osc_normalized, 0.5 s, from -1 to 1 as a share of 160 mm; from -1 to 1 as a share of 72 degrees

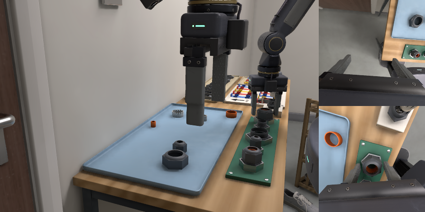R 304 -188 869, 0 -1 -100, -94 -35 0, 61. L 341 413 1050, 0 0 -100, 0 -100 0, 110. Base. Camera 240 806 1164, 39 -88 -28, -91 -41 -1

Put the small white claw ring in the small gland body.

[0.002, 0.001, 0.075, -0.002, 0.007, 0.663, -0.11, 0.000, 0.000, 0.000, 0.000, 0.000, 0.000, -1.00, 0.000, 0.000, 0.000]
